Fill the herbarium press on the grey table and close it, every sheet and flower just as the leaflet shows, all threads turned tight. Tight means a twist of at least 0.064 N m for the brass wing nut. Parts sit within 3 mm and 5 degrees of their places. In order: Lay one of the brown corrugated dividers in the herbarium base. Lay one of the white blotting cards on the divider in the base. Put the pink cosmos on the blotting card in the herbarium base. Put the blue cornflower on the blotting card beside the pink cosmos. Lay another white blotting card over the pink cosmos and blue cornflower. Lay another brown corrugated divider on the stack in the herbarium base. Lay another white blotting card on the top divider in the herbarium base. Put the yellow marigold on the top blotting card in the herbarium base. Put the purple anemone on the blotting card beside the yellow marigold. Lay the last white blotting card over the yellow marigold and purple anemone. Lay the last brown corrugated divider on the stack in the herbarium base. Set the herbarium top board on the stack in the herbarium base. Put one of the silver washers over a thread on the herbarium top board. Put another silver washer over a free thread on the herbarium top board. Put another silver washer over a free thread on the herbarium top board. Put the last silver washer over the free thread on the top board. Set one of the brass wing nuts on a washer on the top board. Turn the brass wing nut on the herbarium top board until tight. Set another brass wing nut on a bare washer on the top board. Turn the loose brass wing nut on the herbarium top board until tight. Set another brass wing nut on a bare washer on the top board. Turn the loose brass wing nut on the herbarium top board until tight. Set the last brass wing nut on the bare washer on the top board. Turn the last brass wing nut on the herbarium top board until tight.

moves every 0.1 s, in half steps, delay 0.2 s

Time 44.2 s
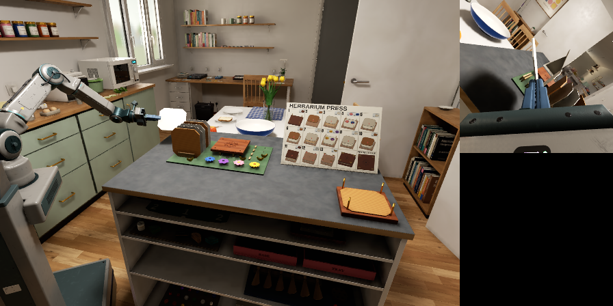C525 R398605595599512512516414451001e290536543

R405508432455476497500
R410512425464480495500
R416514423471484495500
R428512432476488495500
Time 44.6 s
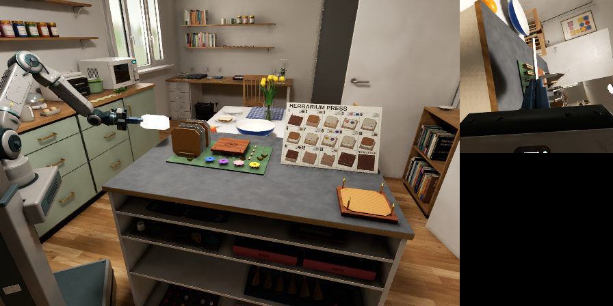C525 R377606582595517527520403488001e278525533

R446508446482490496500
R471506469490494497500
hold
R500500500
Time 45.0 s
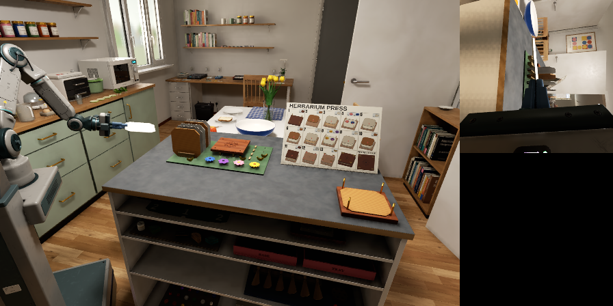C525 R363609569593519533518402506001e273520528

hold
B499500501
B496500505
B489500513
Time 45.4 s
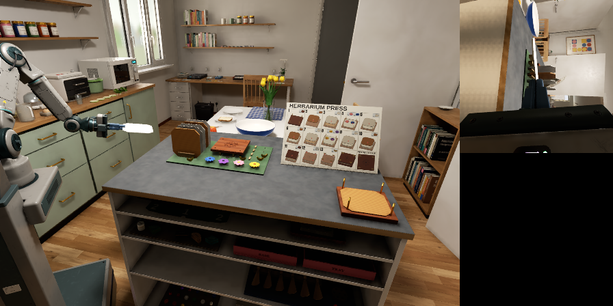C525 R363609569593519533517402506001e272521528

B480500523
B470499530
B463499534
R500500500 B456499542
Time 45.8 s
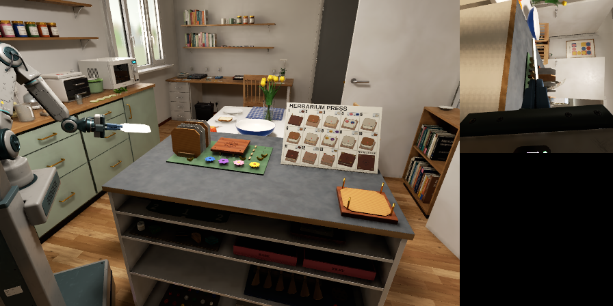C525 R357609568590519539517402507001e269521519

B450499550
B443498561
B439497569
R499500498 B435497575
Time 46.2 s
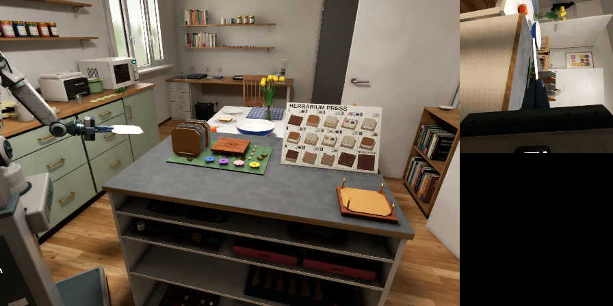C525 R348609559584519551516402510001e268521497

B432496579
R500500500 B429496582
B428495586
B428495585
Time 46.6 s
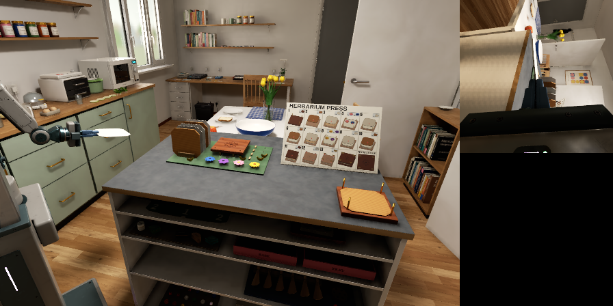C525 R335609543571519568513402513001e270521464

B429495586
B430495583
B433495580
B437496575
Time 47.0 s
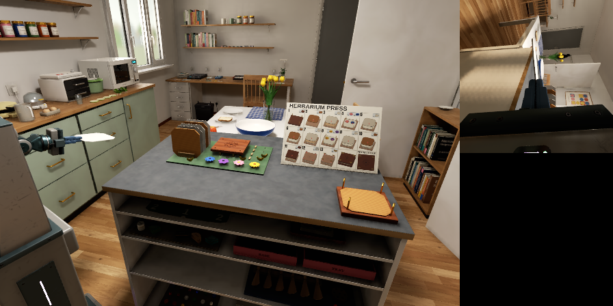C525 R324609524552518583510402516001e281521432

B442496568
B448497561
B454497555
R500500503 B461498546
